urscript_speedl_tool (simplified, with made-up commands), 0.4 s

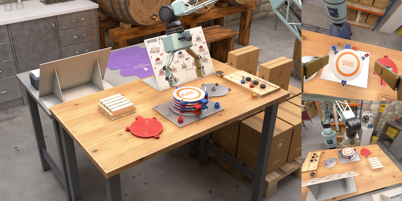R 163 756 1548, 24 91 -34, -78 -3 -62, 176. Camera 899, -1 48 88, 100 2 0

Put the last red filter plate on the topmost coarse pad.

speedl(in_tool([0.007, 0.113, -0.015, 0.09, -0.20, -1.00]), a=5)
rq_move(0)
